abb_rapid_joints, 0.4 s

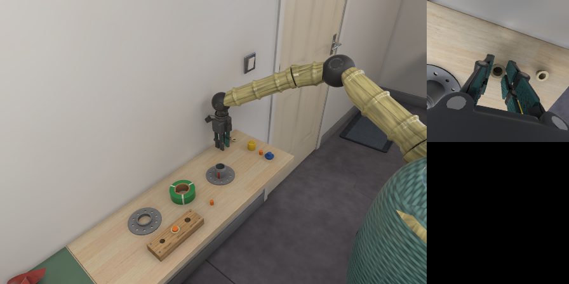R joints 111 14 46 69 -54 -65 30, 925 -77 45, 0 0 -100, 15 -99 0, 26. Torso joints 603. Camera 25 653 919, 64 -48 -60, -62 -78 -4
MoveAbsJ [111.1,14.4,45.7,68.9,-53.8,-64.7,29.5], vmax, fine, tool0;
g_MoveTo 25.5;
Set_torso [602.5];

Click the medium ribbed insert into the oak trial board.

MoveAbsJ [115.6,12.1,47.1,74.4,-52.6,-65.3,35.7], vmax, fine, tool0;
g_MoveTo 0.4;
